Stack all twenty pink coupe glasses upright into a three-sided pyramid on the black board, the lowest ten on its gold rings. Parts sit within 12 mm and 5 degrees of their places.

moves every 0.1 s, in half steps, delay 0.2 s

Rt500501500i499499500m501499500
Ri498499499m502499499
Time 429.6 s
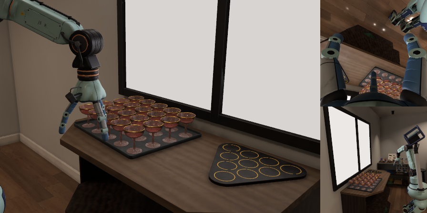C516 R451585475501600500436501576142t500418647i571541647m429541647e370499499

Rt500520506
Rt500525507i497499500m503499500
Rt500523505i495497500m505497500
Rt500513502i494497501m506497501
Rt500507500i495497500m505497500
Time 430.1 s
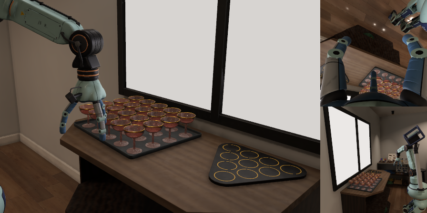C516 R451585475501600500436501576126t500441653i567539646m433539646e370499499

Rt500507500i494497500m506497500
Rt500506499i495497500m505497500
Rt500506499
Rt500506498
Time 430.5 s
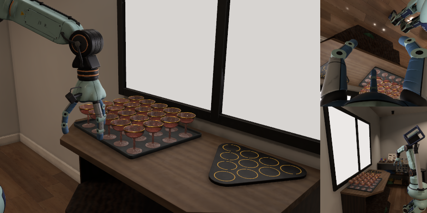C516 R451585475501600500436501576107t500451653i559534647m441534647e370499499

Rt500507498
Rt500508498
Rt500509497
Rt500509496 B500499500
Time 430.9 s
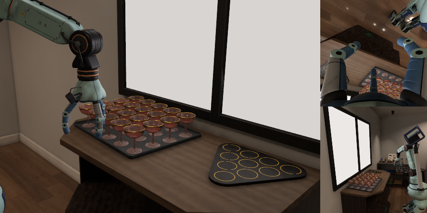C516 R451585475501600500436501576101t500459651i558534647m442534647e370499499

B502496500
B504492501
B505488502
B507484502
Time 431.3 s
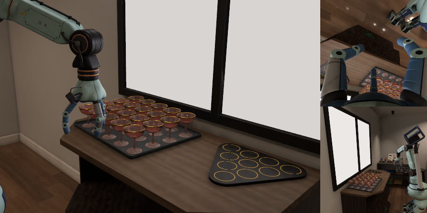C516 R452585474501600500436501576096t500468647i558534647m442534647e372499499

B508481502
B510477502
B511474503
B512471503
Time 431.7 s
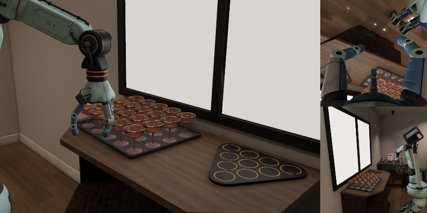C516 R460585471501600500435501576095t500468647i558534647m442534647e380499495

B513469503
B514467503
B515465504
B516464504
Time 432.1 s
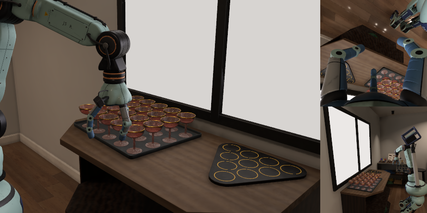C516 R474585465501600500434501575095t500468647i558534647m442534647e393499489

B516463504
B516462504
B517462504
B517462504
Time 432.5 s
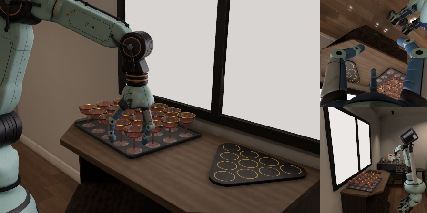C516 R490585459501600500433501575095t500468647i558534647m442534647e409499481

B516463504
B515464504
B514466504
B514468504
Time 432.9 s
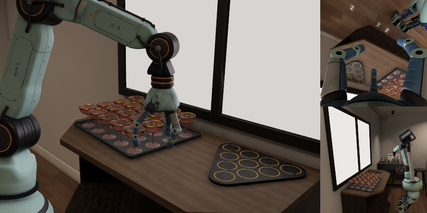C516 R509585452501600500432501574095t500468647i558534647m442534647e425499474

B513471503
B512473503
B511475503
B509478502
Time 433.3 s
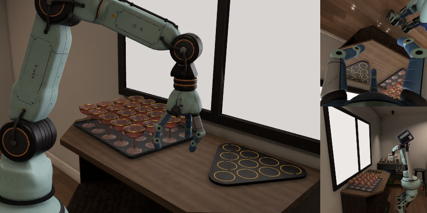C516 R522585448501600500432501573095t500468647i558534647m442534647e439499469

B508481502
B506485501
B505490501
B503494501
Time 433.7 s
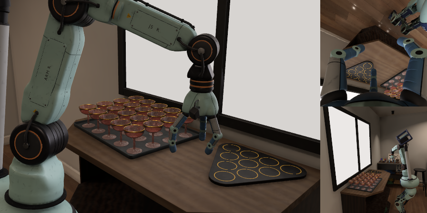C516 R529585445501600500431501573095t500468647i558534647m442534647e447499465

hold
hold
hold
hold
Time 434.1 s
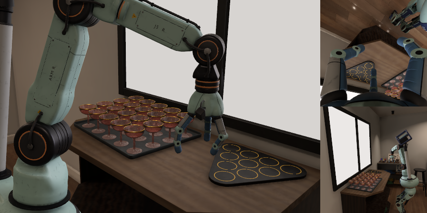C516 R531585445501600500431501572095t500468647i558534647m442534647e449499464

hold
R494502513501502502500
R485504529505506506500
R472508552510512507500
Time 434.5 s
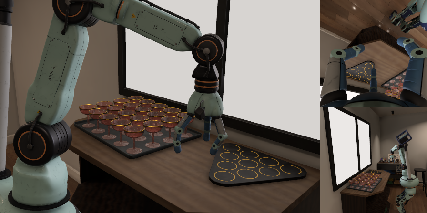C516 R530585446500600500432500573095t500468647i558534647m442534647e448499465

R462512572514516510500
R455512583515518513500
R453514590517520513500
R452514592517520511500
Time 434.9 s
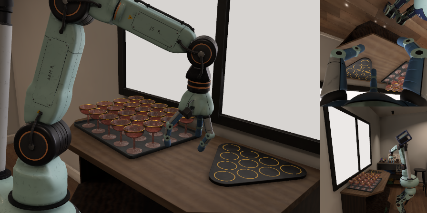C516 R521588463493599511442487581095t500468647i558534647m442534647e445498467

R453514590519520512500
R451514590519520512500
R451514590520520510500
R451514590521520508500
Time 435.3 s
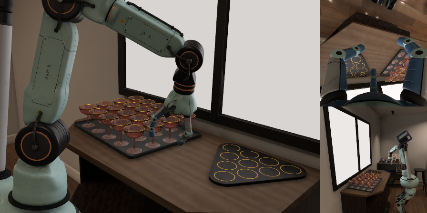C516 R511591481488596524455473585095t500468647i558534647m442534647e439497468

R453514590521520508500
R453514588521520508500
R451514590521520508500
R451514590521520506500
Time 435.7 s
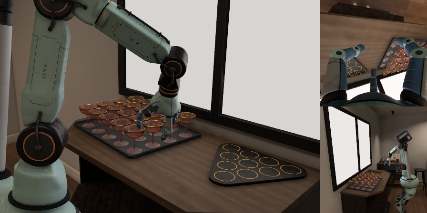C516 R501594501487591539470459586095t500468647i558534647m442534647e433496468

R451514590522520504500
R453514590522520504500
R453514590522520504500
R453514590522520502500
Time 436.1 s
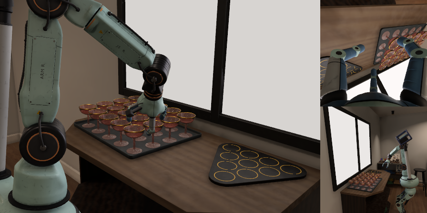C516 R488597524491583556486444582095t500468647i558534647m442534647e428495467

R453514590523518500500
R456516587521518500500
R462520579516516501500
R475524557512510501500
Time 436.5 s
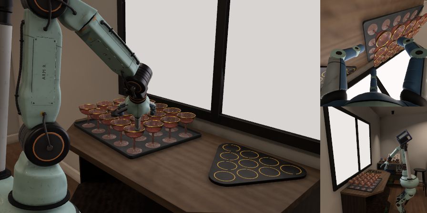C516 R479601544498574568498432573095t500468647i558534647m442534647e427495465

R490522535
R497514518502502499500
hold
R499502502502500501500
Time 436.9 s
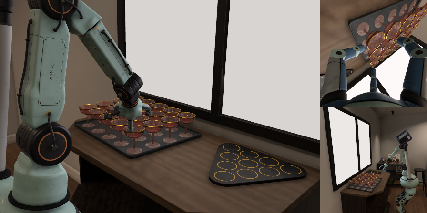C516 R476605551501571570500430571095t500468647i558534647m442534647e432496468

R502500501
hold
hold
R499510504
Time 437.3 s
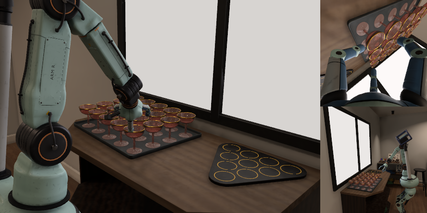C516 R476605551500570571500429570095t500468647i558534647m442534647e432496469

R501522511
R505538520
R505550526
R504556530
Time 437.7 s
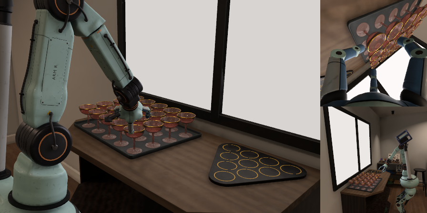C516 R477609554500570571500429570095t500468647i558534647m442534647e437497473

R504558530502502499500
R503554532
R501546532
R500532527
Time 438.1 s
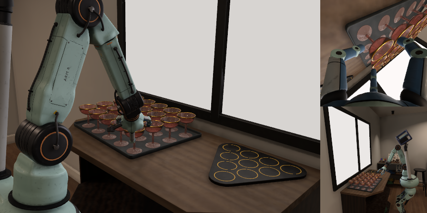C516 R478622561501570572501428570095t500468647i558534647m442534647e447502485

R500520521
R500510513
R500504508
hold
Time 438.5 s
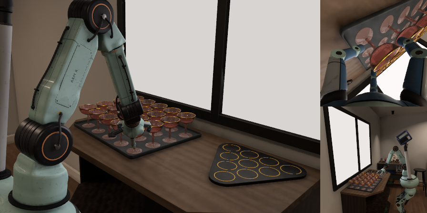C516 R478627566501570572501428570095t500468647i558534647m442534647e451506491

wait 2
Ri494496501m506496501
hold
Ri494496501m506496501
Ri494497501m506496501
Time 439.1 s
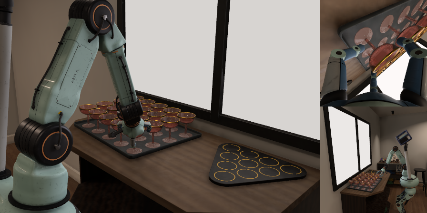C516 R478627566501570572501428570089t500468647i555531647m446531647e451506491

Ri495497500m505497500
Ri496498500m504498500
Ri495498500m503499500
Ri495498500m503499500
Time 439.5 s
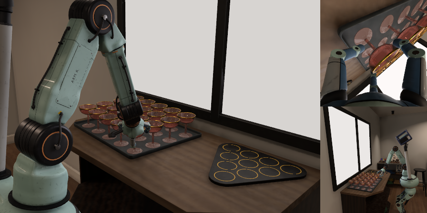C516 R478627566501570572501428570081t500468647i549528648m451528648e451506491

Ri494497500
Ri494497500m504499500
Ri494497500
Ri494498500m505499500
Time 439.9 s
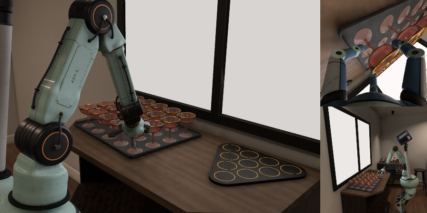C516 R478627566501570572501428570079t500468647i548527648m452528648e451506491

Rm506499500
R500494500i493499500m507499500
R501486498
R503472497
R508460494500502500500
R520452487500506500500
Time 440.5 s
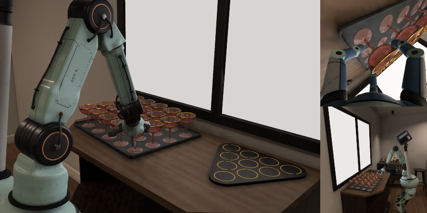C516 R478625566501570572501428570079t500467647i547526648m452527648e450504488

R537448480500510500500
R558452473500516500500
R576456470500520500500
R587466467500522500500
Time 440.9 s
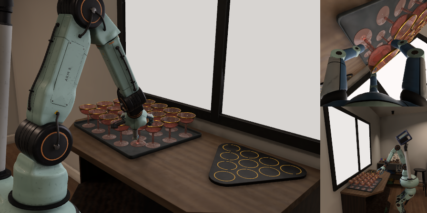C516 R484614562505570571505428570079t500468647i547526648m452527648e444500480

R592478465500522500500
R596488464500522500500
R598494464500522500500
R598500464501520498500
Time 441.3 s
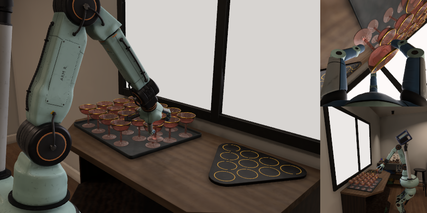C516 R504608555516570570516428568079t500468647i547526648m452527648e446500478

R598504464499520498500
R598506464498520499500
R600506465500522500500
R599504469501522498500
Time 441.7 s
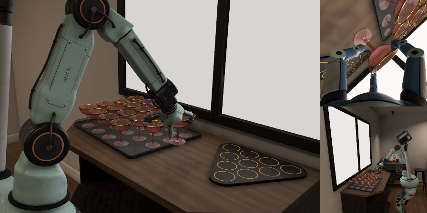C516 R526608546526570566526429565079t500468647i547526648m452527648e455503479

R601502469501522498500
R602502472501520498500
R601500476501520498500
R600498477500522500500
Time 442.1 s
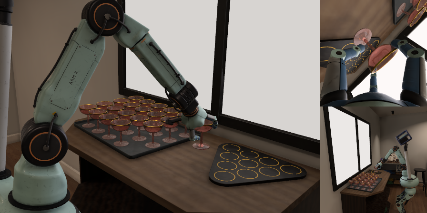C516 R548609539536570562536429560079t500468647i547526648m452527648e465508480

R602496478500522500500
R604496479499524498500
R604496481499524498500
R603498482501524498500
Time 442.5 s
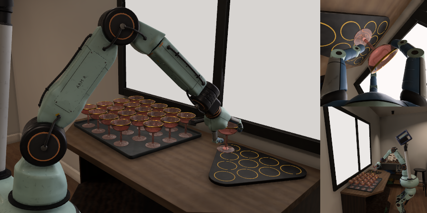C516 R571609533545570555546429554079t500468647i547526648m452527648e475515481

R604502481501524498500
R602508480501524498500
R599514481501524498500
R596522485501524498500
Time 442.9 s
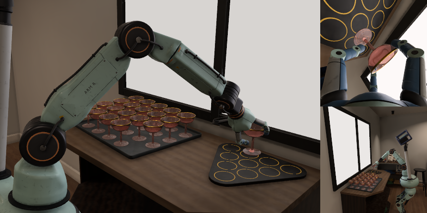C516 R594609528554570546554429545079t500468647i547526648m452527648e487525482

R591528487501522498500
R579528494501518498500
R565526500501514498500
R546520505501508498500
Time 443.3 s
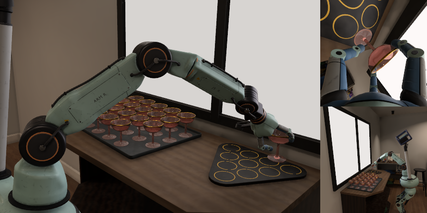C516 R616615524561570536562429534079t500468647i547526648m452527648e498541483

R531512507501504498500
R517506507
R507502504
hold
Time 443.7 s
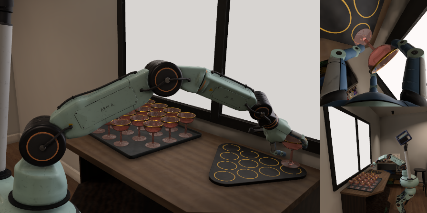C516 R624618525563570533563429532079t500468647i547526648m452527648e503550484

hold
hold
R501504502
R505510504
R507516504
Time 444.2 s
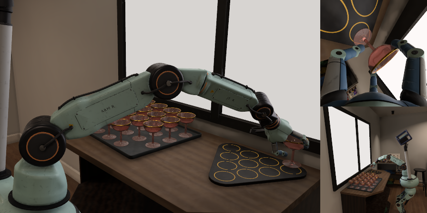C516 R624618525563570533562429532079t500468647i547526648m452527648e504551484

R509520505
R507520504
R506518502
R504510501
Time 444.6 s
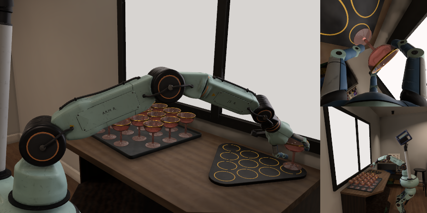C516 R626622526563570533563429532079t500468647i547526648m452527648e505556485

R502504501
hold
hold
R500500500i506503500m494504500
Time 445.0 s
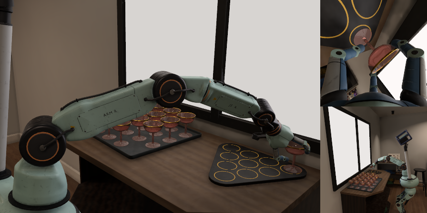C516 R627624526563570533562429532079t500468647i547526648m452527648e506557485

hold
Ri506504499m494504499
Ri506504499m494503499
R500502500i506504499m494503499
hold
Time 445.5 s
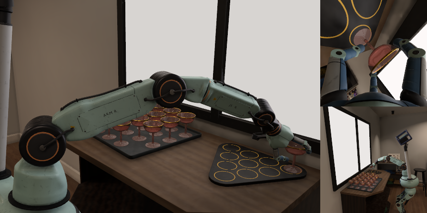C516 R627624526563570533562428532087t500468647i553530648m446531648e506557485

Rm498501500
hold
hold
R487494494
R474486488
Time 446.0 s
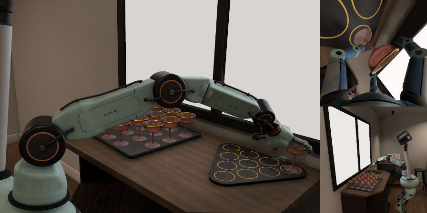C516 R627625526563570533562428532095t500468647i558533647m442533647e506557485

R461462482
R451446481499500502500
R437442496496502505500
R423450515495504511500
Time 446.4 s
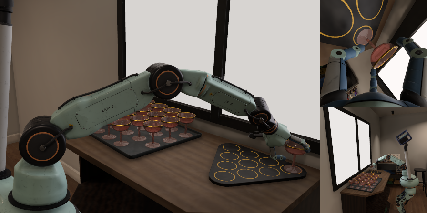C516 R619617523564570533562428532095t500468647i558533647m442533647e500543483

R414458531494504513500
R408468537492504514500
R407474541492504514500
R407478546494504515500
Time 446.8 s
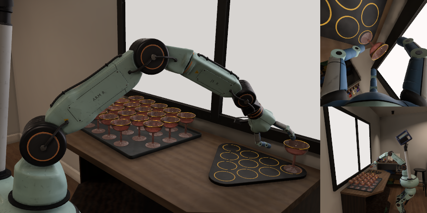C516 R603609527560575529567434532095t500468647i558533647m442533647e487528486

R405482547494506513500
R405486547495506511500
R406486549497506510500
R406488549497508510500
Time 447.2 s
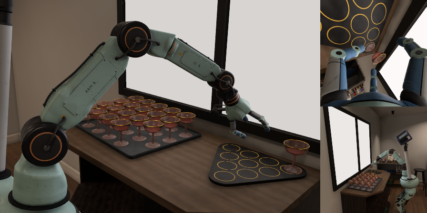C516 R583605537554581524574441532095t500468647i558533647m442533647e475518489

R407492548495508509500
R406492549496506507500
R408492550498506506500
R408494550498508506500
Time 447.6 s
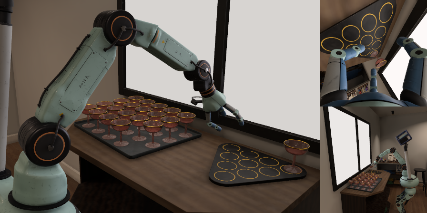C516 R562603547550584519579447529095t500468647i558533647m442533647e464512491

R407494548498508506500
R407494548499508504500
R407494548499508502500
R407496548499508502500
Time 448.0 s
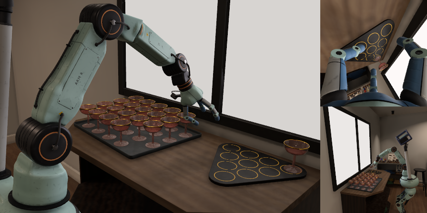C516 R541601558548586515582449525095t500468647i558533647m442533647e455508493

R407494548500508500500
R407494546500510500500
R407494548502510499500
R407494548501510498500
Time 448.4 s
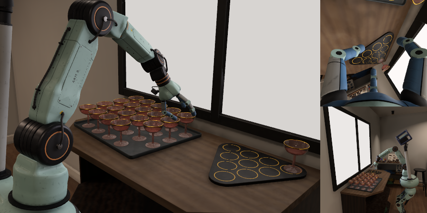C516 R520600568549586512584449520095t500468647i558533647m442533647e448506495

R405494547501510498500
R405494547501510496500
R405494545501510496500
R405496545499512496500
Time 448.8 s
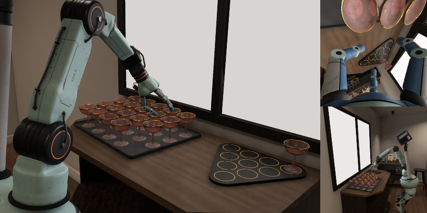C516 R497598580553585508584447512095t500468647i558533647m442533647e441507500

R405496545500512494500
R405496545500510494500
R403496546502512494500
R405496545502512494500
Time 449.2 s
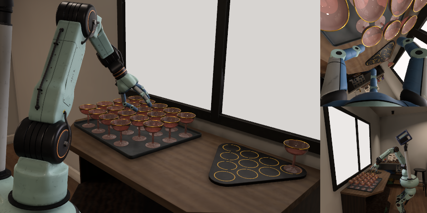C516 R478597588556583504582444505095t500468647i558533647m442533647e435510508

R405498545500512494500
R405502547500512494500
R405506547500512494500
R405510547500512494500
